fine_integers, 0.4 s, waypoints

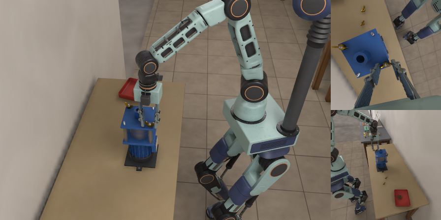R 460 -4 270, 0 0 -100, -89 46 0, 40. Base. Camera 649 969 1212, -19 -72 -66, -97 25 0
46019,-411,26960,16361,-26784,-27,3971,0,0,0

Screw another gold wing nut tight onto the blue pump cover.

45950,-514,27152,5771,-30823,-24,5292,-8,12,-1
